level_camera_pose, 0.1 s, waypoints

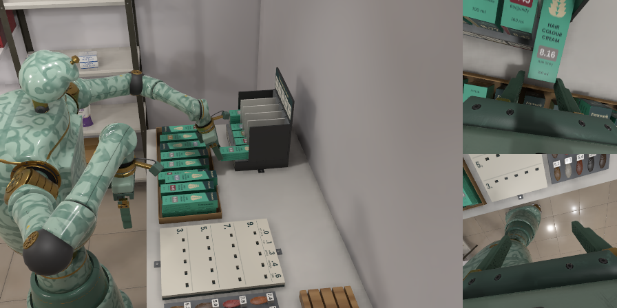R -253 834 894, 0 100 0, 13 0 -99, 110. L -38 1083 1470, 35 93 6, 15 1 -99, 54. Base. Camera 1140, 1 60 80, 100 -1 0
R437708473500600500513500401110 L490771618535593506515501401054 B500500500

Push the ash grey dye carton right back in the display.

L484772614547588507515500401054
